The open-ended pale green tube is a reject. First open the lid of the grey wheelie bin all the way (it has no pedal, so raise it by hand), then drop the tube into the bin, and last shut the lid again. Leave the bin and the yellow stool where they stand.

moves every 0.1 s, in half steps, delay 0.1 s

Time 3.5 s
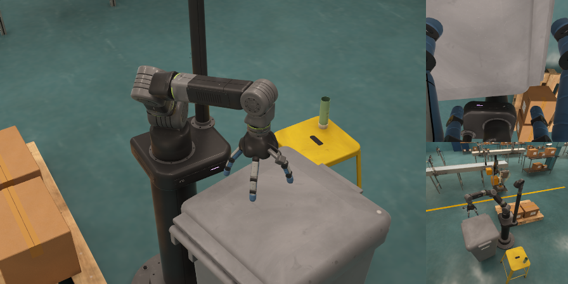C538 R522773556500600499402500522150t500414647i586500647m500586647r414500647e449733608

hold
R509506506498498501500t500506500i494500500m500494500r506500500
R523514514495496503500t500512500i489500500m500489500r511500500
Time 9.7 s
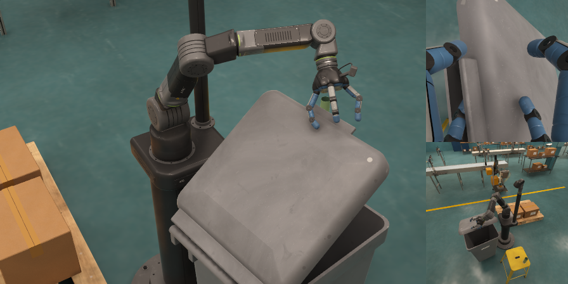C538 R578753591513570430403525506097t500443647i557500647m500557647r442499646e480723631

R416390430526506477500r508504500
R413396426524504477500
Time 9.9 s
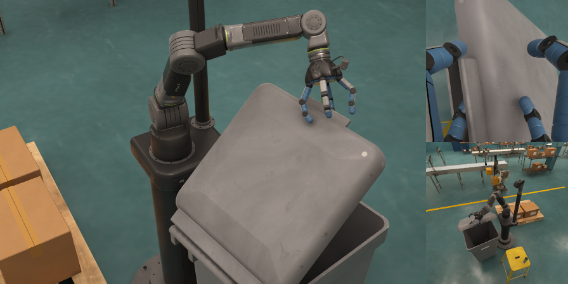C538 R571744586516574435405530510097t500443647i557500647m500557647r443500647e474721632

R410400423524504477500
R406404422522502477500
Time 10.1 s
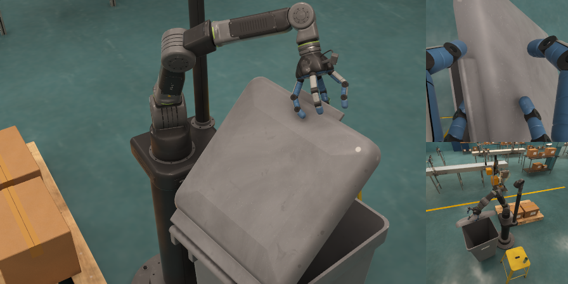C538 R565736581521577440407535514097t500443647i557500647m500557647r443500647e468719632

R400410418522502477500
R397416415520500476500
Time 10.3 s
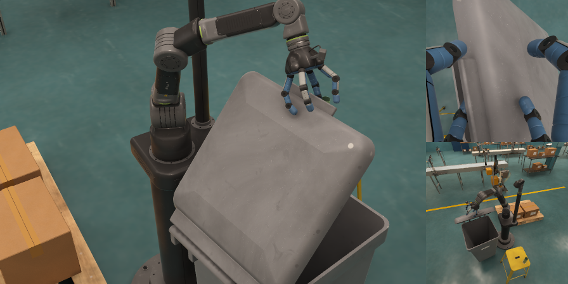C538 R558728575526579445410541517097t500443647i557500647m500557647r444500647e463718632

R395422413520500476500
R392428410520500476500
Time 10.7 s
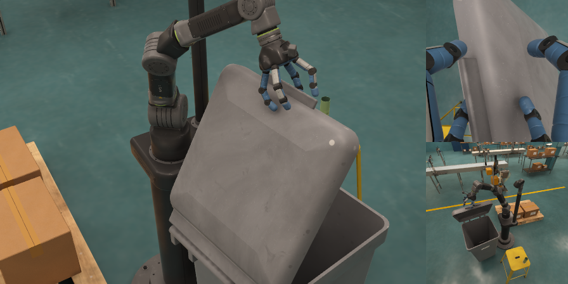C538 R542716562537581454416550522097t500443647i557500647m500557647r445501647e456719628

R378448419513498472500
R370454432507498471500r504502500
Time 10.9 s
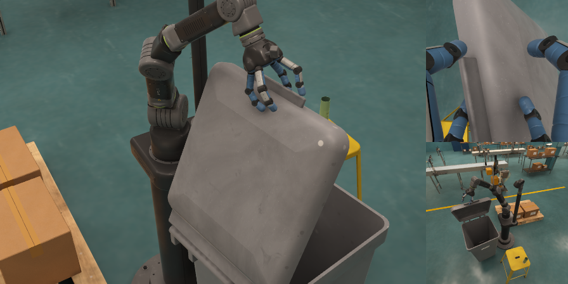C538 R533711555542580458420555524097t500443647i557500647m500557647r445500647e454721625

R364458440501498469500r503503500
R360464450497500468500r502504500
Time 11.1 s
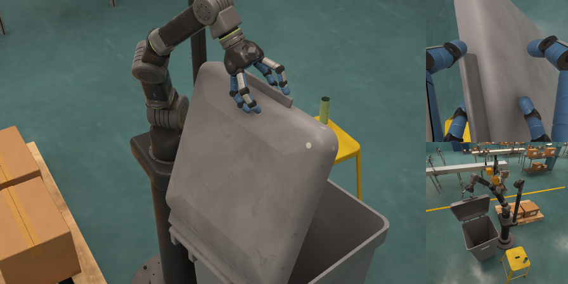C538 R523707550549577460425561525097t500443647i557500647m500557647r446499647e449722623

R357468455492502465500r501505499e373532496
R354474458488502464500
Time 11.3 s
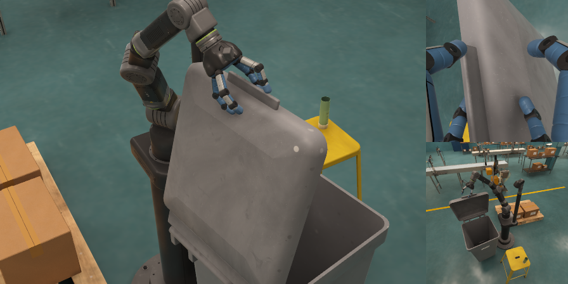C538 R512704546556572459431568525097t500443647i557500647m500557647r446498647e441723622

R351478460486504464500r500505499
R349484461484506463500r500506500
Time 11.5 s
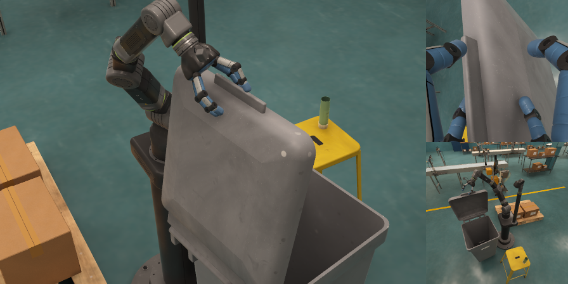C538 R501701542562565457438575523098t500443647i557500647m500557647r445499646e430726622

R352490458485508461500
R355496455485510461500r500505500
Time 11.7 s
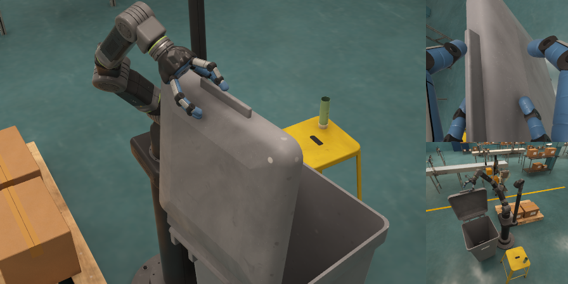C538 R489700539568556453447582521098t500443647i557500647m500557647r445500646e419730623

R358504449487512460500r500505500
R362512442489512460500
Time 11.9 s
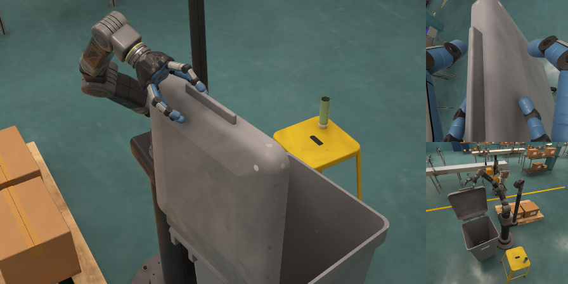C538 R478699535572546449457588519098t500443647i557500647m500557647r445501646e410736624

R365518437491514461500r499503500
R371526430494514464500
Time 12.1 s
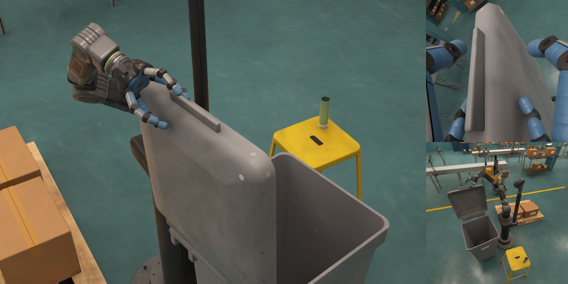C538 R466699531575536445468593517098t500443647i557500647m500557647r445502646e402742625

R380530428498514467500e457564492
R395534431501510469500r498501500e473552485
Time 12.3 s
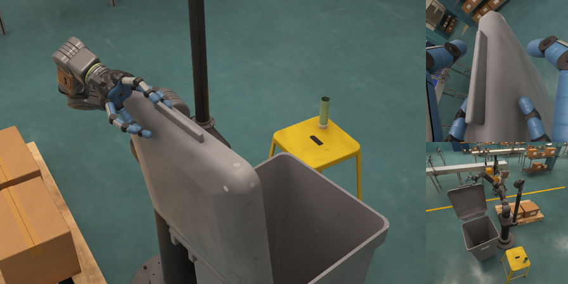C538 R456701525576528441478596517098t500443647i557500647m500557647r444502646e397748625

R412532438504508476500
R432530449507504481500r498500500
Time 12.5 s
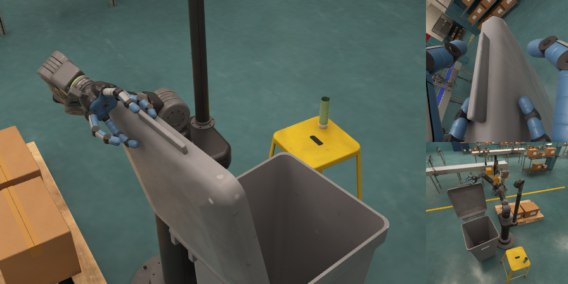C538 R447704519576521439487598518098t500443647i557500647m500557647r444503646e394753624

R448524459505502487500r498500500
R462520468507502489500r499498500
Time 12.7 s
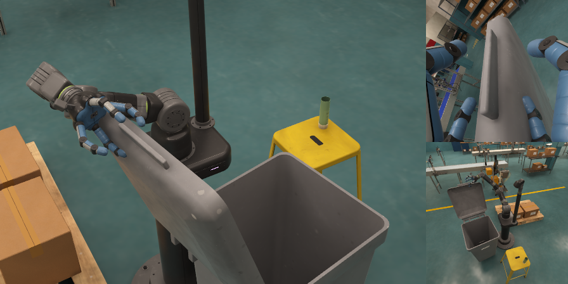C538 R442706515577519438492598520098t500443647i557500647m501557647r443503646e393755622

R467516474506502493500
R475514477506502493500m498499500r500498500
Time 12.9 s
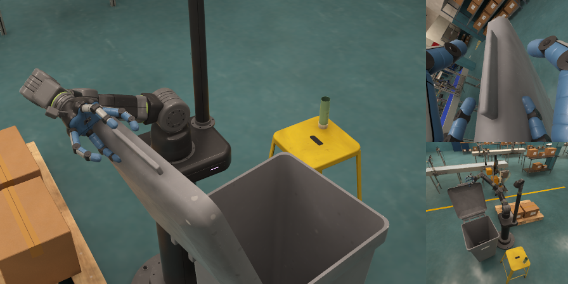C538 R439707513577518438495598521098t500443647i557500647m501557647r443502646e394757620

R476514482503500495500
R484510488
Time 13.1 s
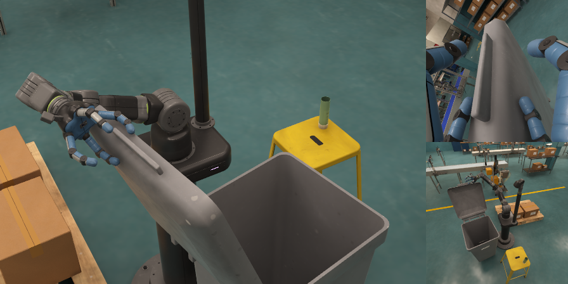C538 R437709511577517438497597523098t500443647i557500647m500557647r443501646e394757619

R491506494
hold
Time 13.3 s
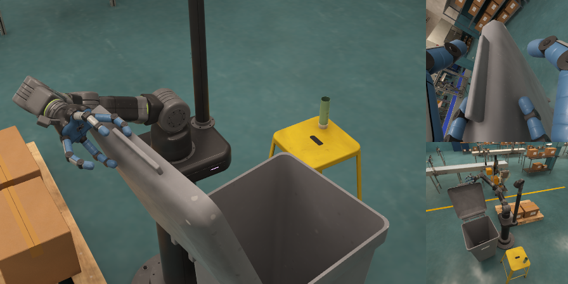C538 R435709510577517439498597523097t500443647i557500647m500557647r443500646e394758618

hold
hold
R496486507
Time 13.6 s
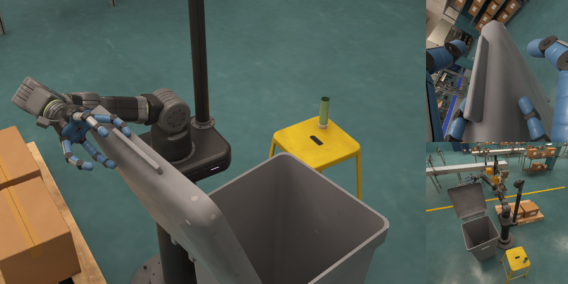C538 R435710510577517439498597523097t500443647i557500647m499557647r443500646e395758618

R490470516502502499500
R475450527
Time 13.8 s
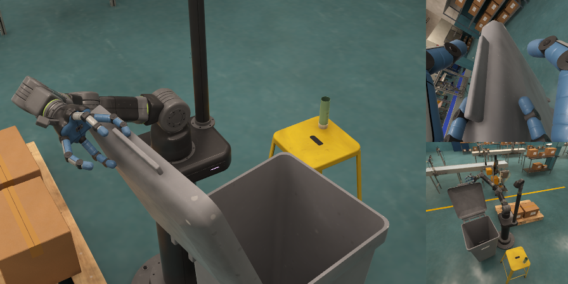C538 R435709510577517439498597523097t500443647i557500647m499557647r443500646e395758618

R460438531502502500500
R450426537500508508500m501500500
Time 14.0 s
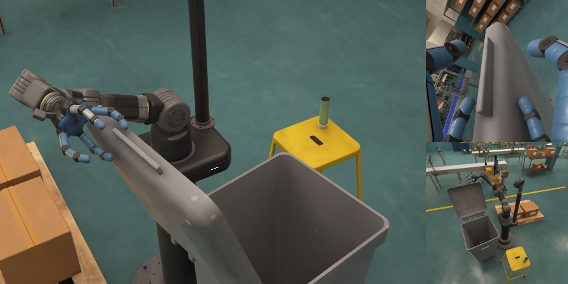C538 R433705512577517438498597524097t500443647i557500647m499557647r443500646e396756618

R450418544500514516500
R463418551501518523500
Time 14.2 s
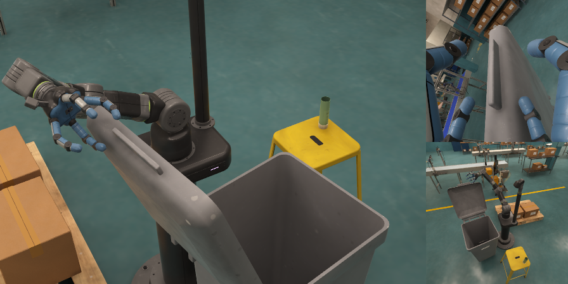C538 R428699515575518437497597524097t500443647i557500647m500557647r443500646e398752618

R483424555499518529500
R506434561499514531500
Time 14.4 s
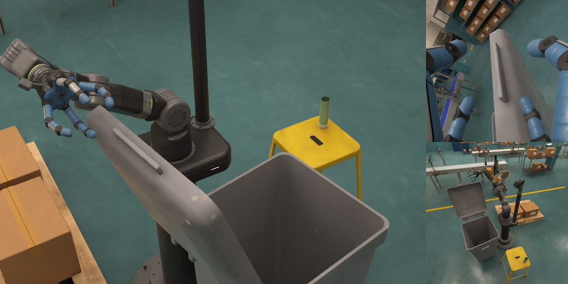C538 R425692519571523433492597525097t500443647i557500647m500557647r443500646e403745620

R529442569498508534500
R558456576497502536500
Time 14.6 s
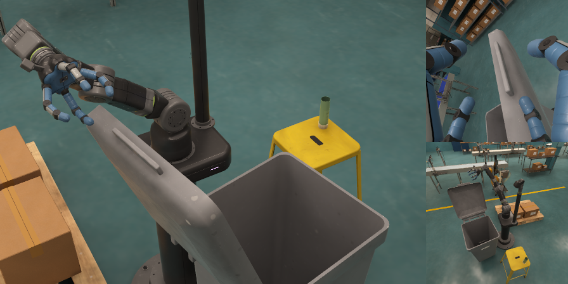C538 R426687524566529430484596525097t500443647i557500647m500557647r443500646e407739622

R585468584499496539500
R605484587499492539500
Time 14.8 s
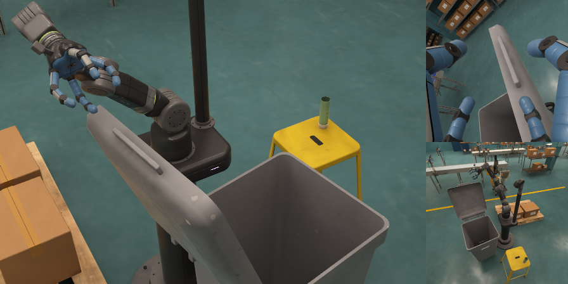C538 R430683530562535430474594524097t500443647i557500647m500557647r443500646e410735625

R619496586501488537500
R624508583502484533500
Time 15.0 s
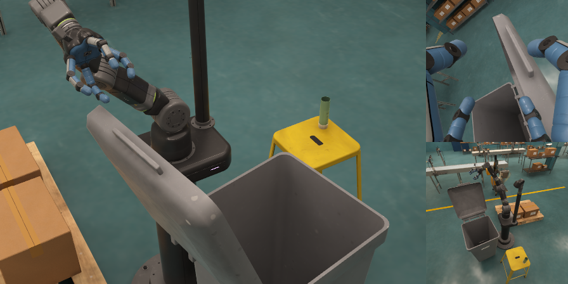C538 R439682537559542431464590523097t500443647i557500647m500557647r443500646e410732630

R626516582503480532500
R625524580503480530500e505480538
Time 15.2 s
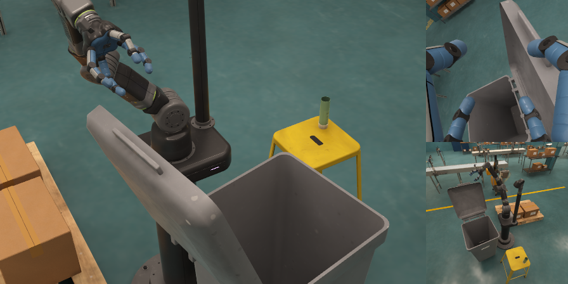C538 R449683544558548434454586522097t500443647i557500647m500557647r443500646e409730634

R627528580502478527500e509482533
R625532578502478525500e510484527
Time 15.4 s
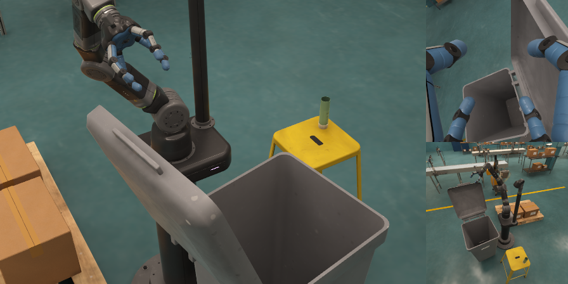C538 R459685551557553437446582520097t500443647i557500647m500557647r443500646e410729637

R625536578505476524500e514486518
R623538577505476522500e516486512
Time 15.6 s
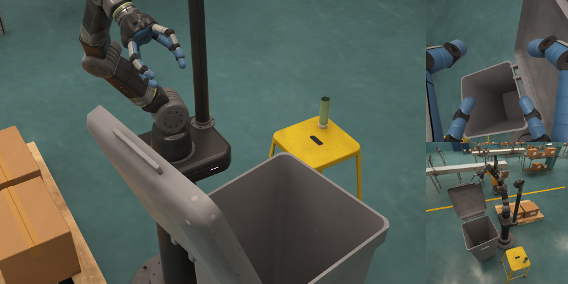C538 R469688557557557441439578517097t500443647i557500647m500557647r443500646e410727640

R623540577505476522500e519486507
R621544577505476520500e522486503
